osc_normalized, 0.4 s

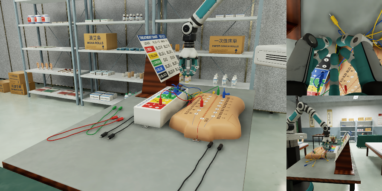R 554 308 150, -1 0 -100, -99 -11 1, 26, tips 0 -21 147, 20 -7 147, 12 17 147, -12 17 147, -19 -7 147. Base. Camera -628 981 395, 91 -31 -27, -32 -95 -1

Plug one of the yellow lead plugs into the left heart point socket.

[0.027, -0.025, -0.497, 0.004, -0.006, -0.302, 0.67, 0.000, 0.000, 0.000, 0.000, 0.000, 0.000, 0.000, 0.000, 0.000, 0.000, 0.000, 0.000, 0.000, 0.000, 0.000, 0.000, 0.000, 0.000]
